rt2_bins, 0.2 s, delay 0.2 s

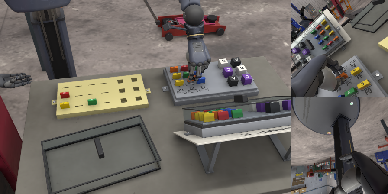R 60 -171 683, 5 98 20, -58 19 -80, 96, tips 15 -12 123, 21 106 124, 4 106 125, -13 107 122, -28 104 102. L 546 494 939, 4 -1 -100, -99 12 -4, 4, tips 15 -37 124, 24 -56 125, 5 -56 125, -10 -43 56, -22 -42 51. Base. Camera 1305 79 1666, -68 21 -70, 29 96 0

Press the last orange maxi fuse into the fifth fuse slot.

0 128 128 128 128 128 128 0 128 128 128 128 128 128 128 128 128 128 128 128 128 128 128 128 127 126 127 128 126 255 128 128 128 128 128 128 128 128 128 128 128 128 128 128 128 128 128 128
